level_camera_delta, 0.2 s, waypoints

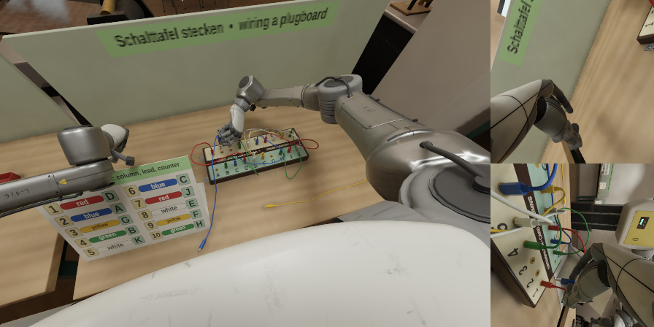R -102 582 452, -79 57 -23, 28 0 -96, 1, tips 17 37 122, 19 60 124, 7 49 68, -12 47 60. L -424 516 354, -44 90 2, -3 0 -100, 12, tips 16 -30 122, 18 -71 124, 7 -47 80, -11 -43 71. Base. Head -17 59. Camera 1500, 0 86 51, 100 0 0

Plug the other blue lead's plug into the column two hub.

R500518498497500500499t502506499i501494498m500500500r500499500 L500500500t500500500i500500500m500500500r500500500 E501500
